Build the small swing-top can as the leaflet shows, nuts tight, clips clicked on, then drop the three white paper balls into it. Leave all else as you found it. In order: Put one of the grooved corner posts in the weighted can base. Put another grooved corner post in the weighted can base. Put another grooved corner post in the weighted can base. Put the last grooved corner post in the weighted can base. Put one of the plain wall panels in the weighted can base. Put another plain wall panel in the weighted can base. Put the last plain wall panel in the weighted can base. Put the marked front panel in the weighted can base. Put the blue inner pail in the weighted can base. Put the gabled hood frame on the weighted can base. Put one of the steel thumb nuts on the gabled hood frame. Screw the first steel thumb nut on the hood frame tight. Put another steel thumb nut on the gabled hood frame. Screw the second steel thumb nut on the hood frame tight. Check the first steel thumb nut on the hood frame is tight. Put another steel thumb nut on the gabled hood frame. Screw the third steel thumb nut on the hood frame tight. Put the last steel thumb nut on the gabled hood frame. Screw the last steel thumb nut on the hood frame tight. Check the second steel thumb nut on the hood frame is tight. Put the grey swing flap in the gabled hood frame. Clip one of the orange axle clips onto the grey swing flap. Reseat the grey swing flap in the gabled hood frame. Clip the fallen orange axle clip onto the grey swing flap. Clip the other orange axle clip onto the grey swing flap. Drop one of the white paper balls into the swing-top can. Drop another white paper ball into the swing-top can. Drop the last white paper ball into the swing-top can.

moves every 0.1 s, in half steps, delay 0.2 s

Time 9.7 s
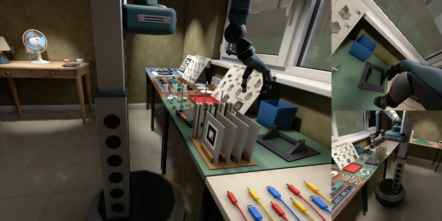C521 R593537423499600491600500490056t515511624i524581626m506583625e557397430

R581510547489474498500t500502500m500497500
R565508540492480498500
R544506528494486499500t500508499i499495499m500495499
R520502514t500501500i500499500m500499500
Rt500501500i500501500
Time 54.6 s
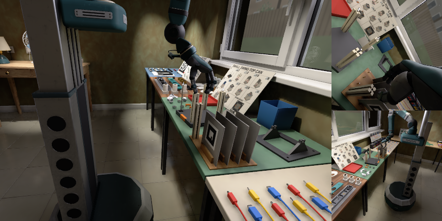C521 R539539420506596472598500521033t515523624i523571625m506571625e512399424

hold
R500500500
hold
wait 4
R502528497502502501500
R505556496503504499500
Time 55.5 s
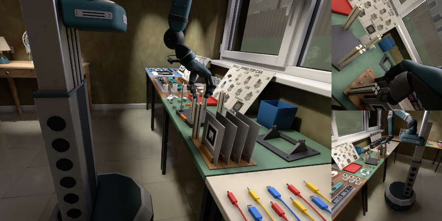C521 R539544419506596472598500521033t515523624i523571625m506571625e514404424

R505554496
R501538498
R497520501500500500500
R499506502
hold
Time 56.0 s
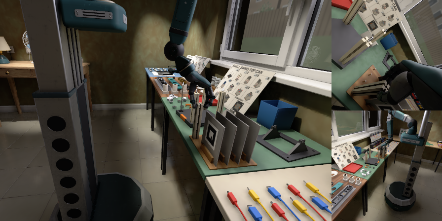C521 R540554419505596473598500519033t515523624i523571625m506571625e518415422

Rt500505500i500495500m500496500
hold
Rt500505500
Rt500504500i500495500m500496500
Rt500504500i500495500m500496500
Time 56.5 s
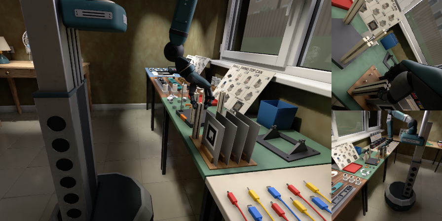C521 R540555419505596473598500519025t515527624i523567625m506567625e519416423

hold
Rt500504499i500499500m500499500
Rt501513496i499495498m500496498
Rt502522493i499491497m500492497
Rt502521492i499490496m500491496
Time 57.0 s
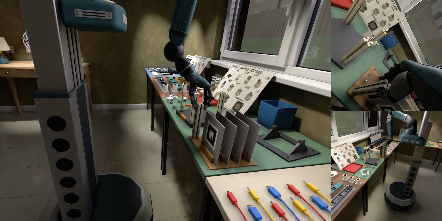C521 R540555419505596473598500519021t515528625i524564626m506565625e519416422

Rt502522492i499488496m499489496
Ri498488496
hold
R500498500
R500486500
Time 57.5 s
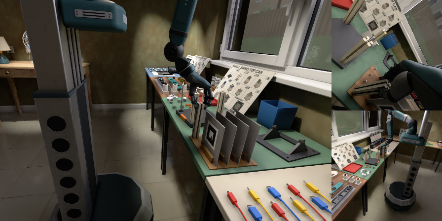C521 R540555419506596473598500519018t515531624i524564625m506564625e519416423

R500470500
R500446500
R498428499
R500414500
R500408500
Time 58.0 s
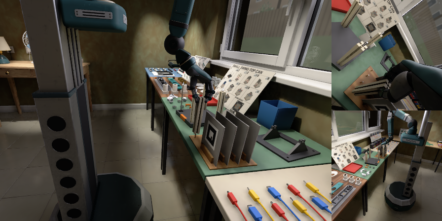C521 R540546419506596473598500519018t515531624i523564625m506564625e516409423

R500406500
R500408500
R499408509500498500500
R500410521500494500500
R500420544499488502500
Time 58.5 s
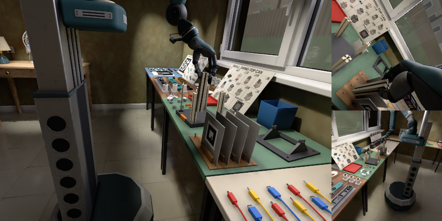C521 R540524419506596473598500519018t515531624i523564625m506564625e501385425

R501434565499482502500
R500454583500476500500
R499468597500474500500
R495478604502472501500
R492484606502472501500
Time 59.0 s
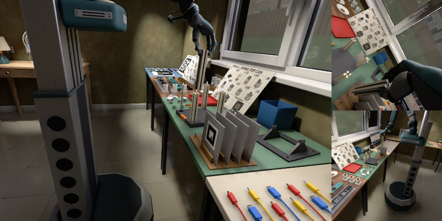C521 R539503435510596474594500535018t515531624i523564625m506564625e482369434

R486484605502472501500
R480484606502470501500
R474484605501470498500
R469484605503472499500
R465486604502472501500
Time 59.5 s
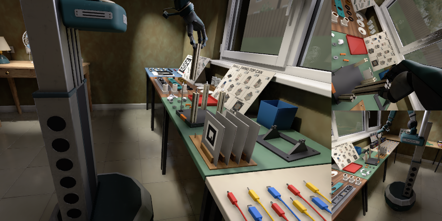C521 R536498462516596477581500559018t515531624i523564625m506564625e475366444

R466490598502472501500
R473512575502480501500
R484536548502488501500
R492548526
R496548511
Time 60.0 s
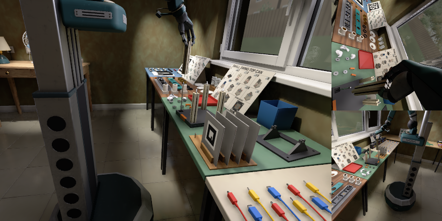C521 R529497483521596481566500575018t515531624i523564625m506564625e470365452

R497530505
hold
hold
hold
hold
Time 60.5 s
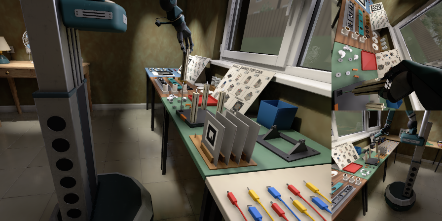C521 R528506487521596482565500576018t515531624i523564625m506564625e478370458

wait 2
R498502496500498496500
R496506495502498492500
R498508496
R500508500
R500508500
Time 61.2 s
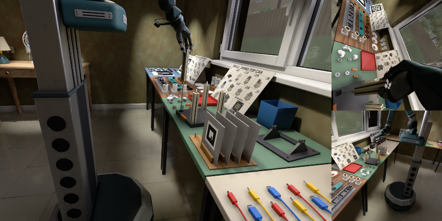C521 R528507486524596483564497577018t515531624i523564625m506564625e479371458

R500508500
R500506500
R500506500
hold
hold
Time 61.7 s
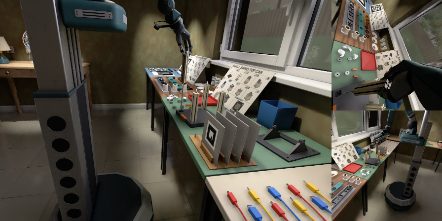C521 R528509486524596484564497577018t515531624i523564625m506564625e481373460

Rm500489495
hold
R500504500
R502526501
R502550504502502501500
R502558504506510506500
R503558502510518510500
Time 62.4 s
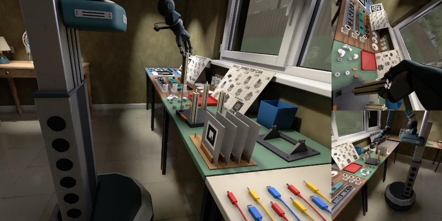C521 R528512486524596484564497577018t515531624i523563625m506564625e484375461

R504554498514524512500
R504552498518528513500
R503552499518530513500
R503552499518528513500
R504552498519528511500
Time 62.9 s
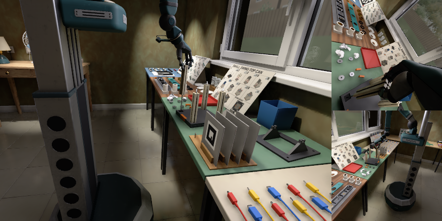C521 R528526486514598489575497566018t515531624i523563625m506564624e496388467

R504554498520530509500
R503556499520530509500
R503554499518526508500
R503550499513518505500
R502542501508510502500
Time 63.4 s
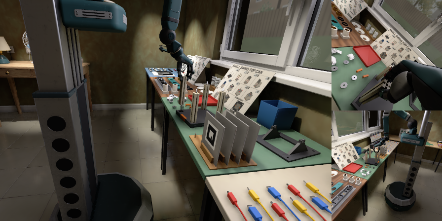C521 R528540486502600505591496542018t514530624i523562625m506563624e506403470

R502528501i499491497m500492497
R503516502
R502512504
R502512504
hold
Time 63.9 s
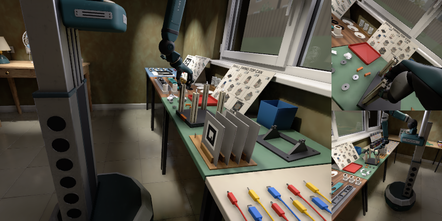C521 R529552486499599513595497530018t514529624i523562625m506562623e510413471

hold
hold
Rt504524492
hold
hold
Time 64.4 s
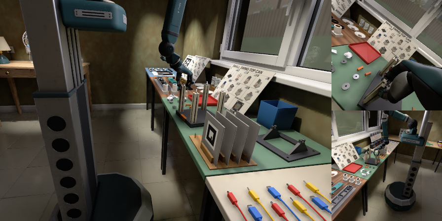C521 R529553486499599513595497530018t514529624i523562625m507562623e511415471

Rt502512497i499495499m500496499
Rt499500500i500499500m500499500
Rt500498500i500502500m500502500
Rt500497500i500505500m500504500
Rt501496500i500508500m500508501
R500500500t501496499m500506501
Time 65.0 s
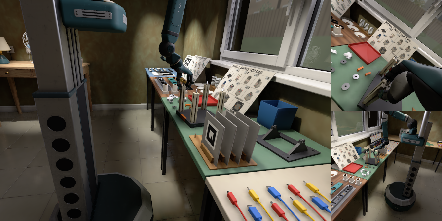C521 R529553486499599513595497530021t514526625i523562625m507563624e511415471

Rm500504501
Rt501499500
R498486499
R498460499
R500434500t500505500i500496500m500496500
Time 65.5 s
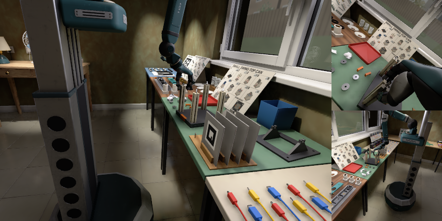C521 R529553487500599513595496530033t515522624i523570625m507570625e511415471

R500418500t500505500
R504416489498500499500t500505500
R513422466496502495500i500499500m499500500
R525442441492506493500t500510498i500496499m499496499
R535472419491508492500t500503499i500499500m500499500
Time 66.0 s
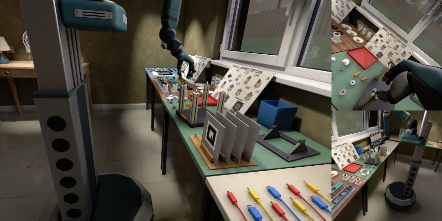C521 R529536486500599512595496530025t515526624i523566625m507567625e504397467

R541494406487510490500t501510497i500495499m500495499
R543502398485510489500t500500501i500501500m500500501
R538502395484510491500t500506499i500497499m500498499
R532500394483510493500t499493502i500502501m500502501
R525500392483510493500
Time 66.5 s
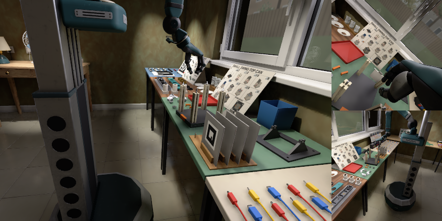C521 R539528464509600502597491524013t516535622i523563624m506563624e504390451

R519500391483510493500
R512500387482510494500
R508500387482512494500
R501500387482512494500
R493502388481510496500
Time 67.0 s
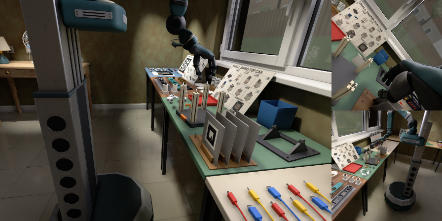C521 R545528435515598486598488516021t515529624i523565625m506565625e507391434

R488502389480510498500
R483500390480510498500
R475500391481512501500
R470502392481512501500
R464500394480512502500
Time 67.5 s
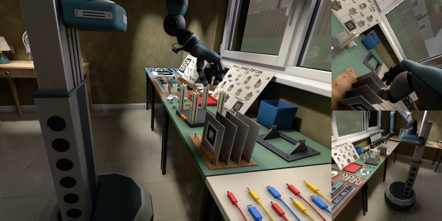C521 R543528405515594468599487508021t515528624i523565625m506565625e506393416

R459500395482512503500
R452502399482512503500
R448502403481512505500
R442502404480512507500
R438500408482512508500
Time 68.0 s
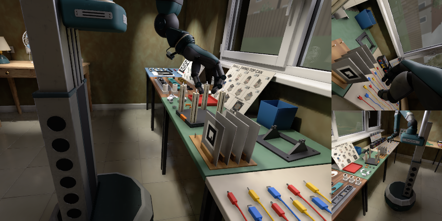C521 R533528377509587452599489499021t515528624i523565625m506565625e500395399

R433502413482512508500
R430502413482514508500
R432512419483512509500
R436526426485512510500
R450542443491510508500
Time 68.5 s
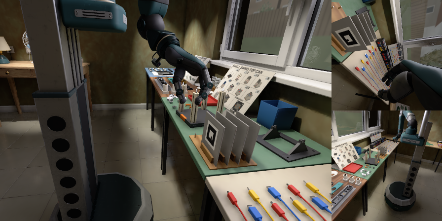C521 R516528353497578437599495489021t515528624i523565625m506565625e491398384

R470554464493506505500
R484554484
R494542494
R498526499
hold
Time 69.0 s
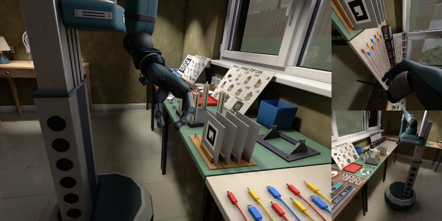C521 R505540340488572431598500483021t515528624i523565625m506565625e487411372

hold
hold
B503500504
R500500500 B513500516
B528501532
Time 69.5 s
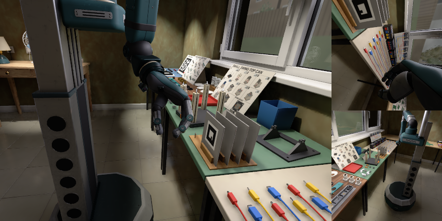C521 R505543339488572431598500482021t515528624i523565625m506565625e488415371

R505502503 B541502547
R507502504 B551503558
B557503565
B559503567
B556503565
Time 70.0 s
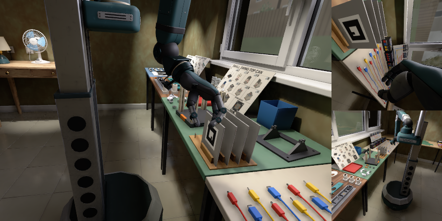C521 R534543356498572430600499496022t515528624i523565625m506565625e512415385

B550503559
B541502547
B529501532
R497498498 B514501516
R496498495
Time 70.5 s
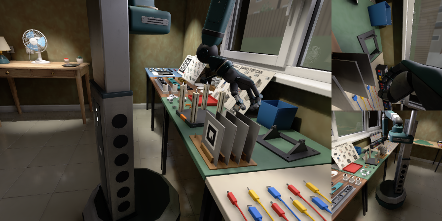C521 R575543391514572432598500519022t515528624i523565625m506565625e547415414

hold
R500500500
hold
hold
hold
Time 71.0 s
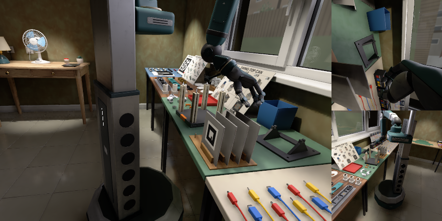C521 R579543396515572432598500522022t515528624i523565625m506565625e551415418

hold
hold
B500500500
hold
hold
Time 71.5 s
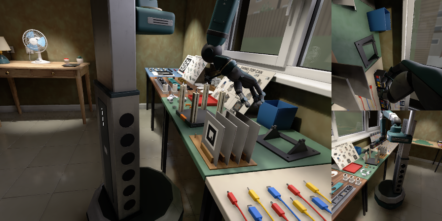C521 R580543396515572432598500522022t515528624i523565625m506565625e551415418

hold
hold
R500504500
R498532496503502502500
R495558493506506501500
R495560493
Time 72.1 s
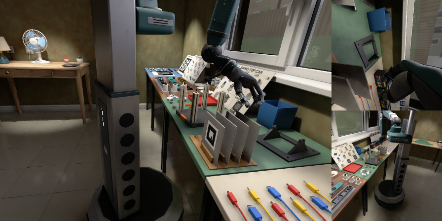C521 R580543396515572432598500522022t515528624i523565625m506565625e551415418

R498548496503502502500
R497536501
R499528502
R500516500
R502506501
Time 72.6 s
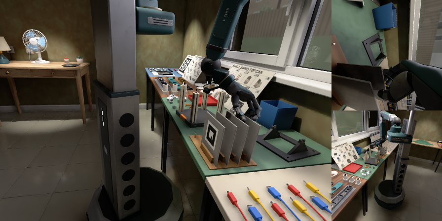C521 R578557395512574434598500518022t515528624i523565625m506565625e553427416

hold
Rt500506500i500495500m500495500
hold
Ri500495500
Rt500505500i500495500m500495500
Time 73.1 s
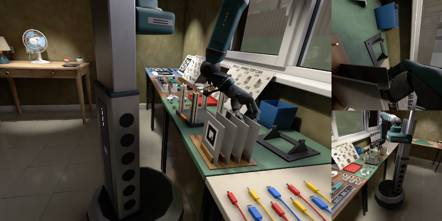C521 R579559395512574434598500519020t515529624i523564625m506564625e554430415

Rt500504500i500495500m500495500
Rt500504500i500495500m500495500
Rt500505500i500494500m500495500
Rt500499500i500494500m500495500
Rt500502499i500499499m500500499
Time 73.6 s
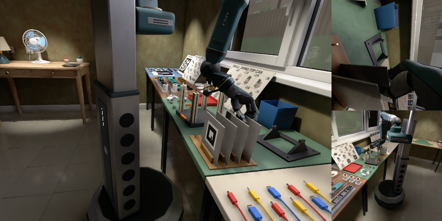C521 R578559395512574434598500519005t515536625i524556626m506556625e554430416

Rt501507497i499498498m500499498
Rt501514496i499498498m500498498
Rt501515495i499495498m500495498
Rt501513496
R500496500
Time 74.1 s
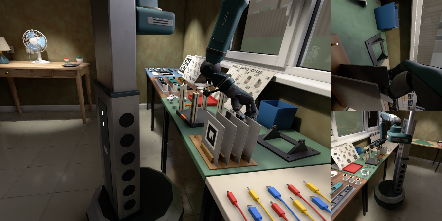C521 R578559395512574434598500519000t515538624i523553625m506554624e554430415

R500484500
R501470498
R500456500
R502444501
R517438503500498500500
R534436506501496498500
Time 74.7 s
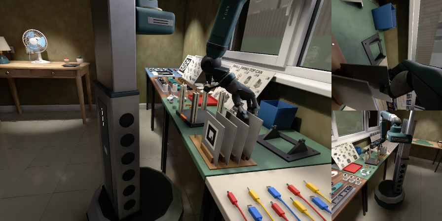C521 R579553395512574434598500519000t515539624i524553625m507554625e553424416

R558438508501492498500
R576442512500490500500
R584444514500488500500
R586444515499488497500
R586444515499490497500
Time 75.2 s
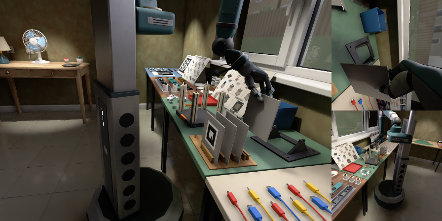C521 R591537397516575435597500524000t515539624i524553625m507554625e550407423

R585444517501490498500
R587444518501492498500
R587444518501492498500
R585444517501492498500
R585444517501492498500
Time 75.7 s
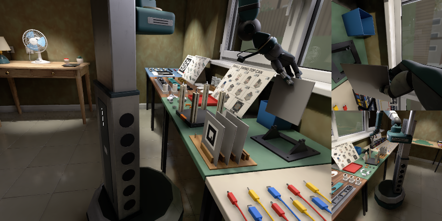C521 R614522400523574437594498533000t515539624i524553625m507554625e549397432

R588444516501492498500
R585446517501494498500
R568456514501494498500
R547468511
R526482508
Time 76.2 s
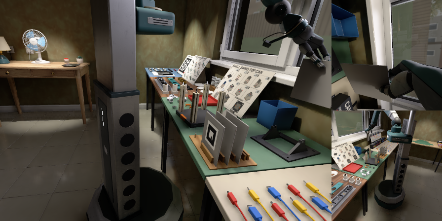C521 R638507404528574439592497539000t515539624i524553625m507554625e548394438

hold
hold
hold
B499500502
B497500506
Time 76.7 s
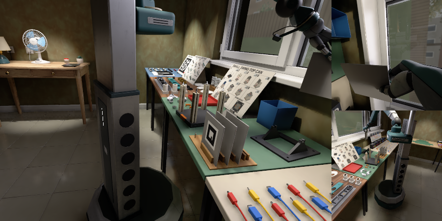C521 R645502406529574440591497541000t515539624i524553625m507554625e549394439

B493500514
B489500522
R497498501 B486500529
B483499535
R501500503 B479499542
